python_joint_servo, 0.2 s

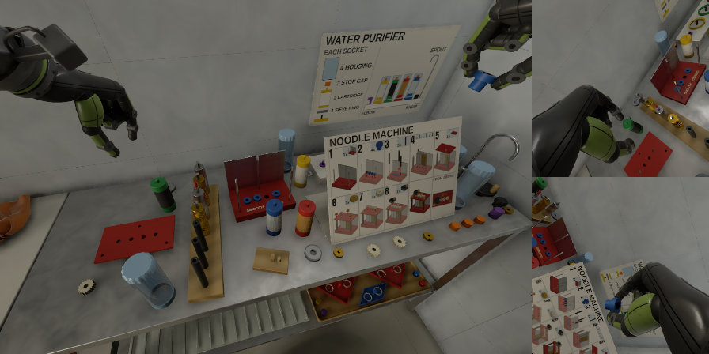R joints 135 68 -86 112 99 -80 -3, 423 -276 1296, 41 -20 -89, 69 70 16, 10, tips 17 29 124, 17 62 125, 6 45 63, -10 43 56, -22 42 50. L joints 135 68 -104 119 94 -78 43, 422 257 1178, 1 0 -100, -98 17 -1, 19, tips 15 -23 125, 15 -70 125, 6 -43 75, -10 -40 66, -22 -39 59. Torso joints 429. Base. Head 2 43. Camera 104 2 1403, 72 2 -69, 3 -100 0
right.servo_j([2.360, 1.195, -1.494, 1.951, 1.733, -1.393, -0.045])
right.gripper.move(0.010)
right.move_thumb(0.017, 0.029, 0.124)
right.move_index(0.017, 0.062, 0.125)
right.move_middle(0.006, 0.045, 0.063)
right.move_ring(-0.010, 0.043, 0.056)
right.move_little(-0.022, 0.042, 0.050)
left.servo_j([2.359, 1.181, -1.808, 2.084, 1.633, -1.370, 0.748])
left.gripper.move(0.019)
left.move_thumb(0.015, -0.023, 0.125)
left.move_index(0.015, -0.070, 0.125)
left.move_middle(0.006, -0.043, 0.075)
left.move_ring(-0.010, -0.040, 0.066)
left.move_little(-0.022, -0.039, 0.059)
torso.move(0.429)
base.move(0.000, 0.000, 0.000)
head.move(0.031, 0.759)

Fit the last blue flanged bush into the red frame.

right.servo_j([2.382, 1.127, -1.474, 1.876, 1.745, -1.439, -0.054])
right.gripper.move(0.000)
right.move_thumb(0.019, 0.050, 0.117)
right.move_index(0.019, 0.042, 0.117)
right.move_middle(0.006, 0.044, 0.063)
left.servo_j([2.359, 1.182, -1.809, 2.084, 1.633, -1.370, 0.747])
left.move_little(-0.021, -0.039, 0.059)
